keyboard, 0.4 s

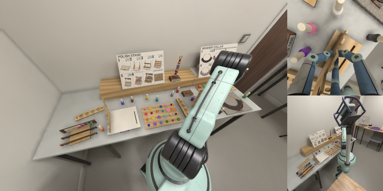R 553 690 528, 16 99 4, 21 0 -98, 9, tips 0 -14 147, 12 7 146, -8 6 147. Base. Head -43 49. Camera 1557, 0 75 66, 100 0 0

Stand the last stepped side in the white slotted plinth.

> thumb 0 22 -13 index -27 -16 -20 middle 24 -14 -22
